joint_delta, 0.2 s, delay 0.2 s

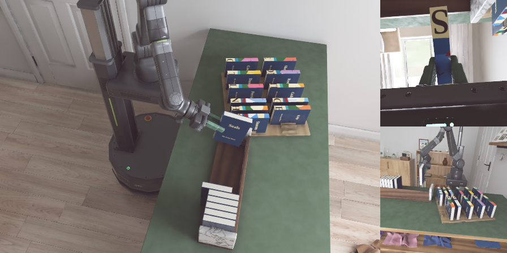R joints 59 36 95 86 51 -124, 464 -350 238, 89 2 -45, -3 100 -2, 24. Torso joints 504. Base. Camera 531 -1148 1281, -14 59 -80, 97 23 0

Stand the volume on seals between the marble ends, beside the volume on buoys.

R597637404539613417476 B500500500
